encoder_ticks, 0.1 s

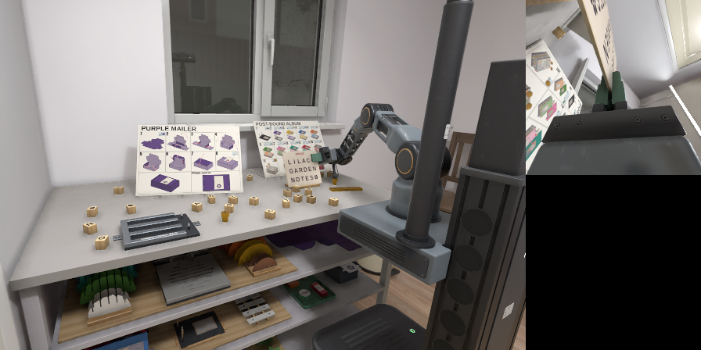R joints 21 62 72 76 105 69, 583 -12 860, 1 100 1, -91 0 42, 3. Torso joints 388. Base. Camera -448 830 1119, 84 -47 -26, -48 -88 3
2287,2755,2870,2909,3243,2828,3,388,0,0,2048

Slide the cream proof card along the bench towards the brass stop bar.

2287,2753,2871,2906,3240,2827,26,388,0,0,2048
